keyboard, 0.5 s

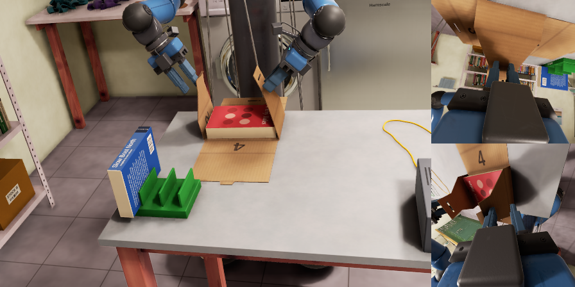R -146 564 1292, 49 87 -11, -84 50 19, 32. L 67 569 1244, -68 71 16, -22 0 -98, 20. Base. Camera 700, -7 51 86, 99 13 0

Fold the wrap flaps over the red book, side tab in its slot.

R> d61 f10 s14 i2 j9 L> a24 f45 w5 k1 l7
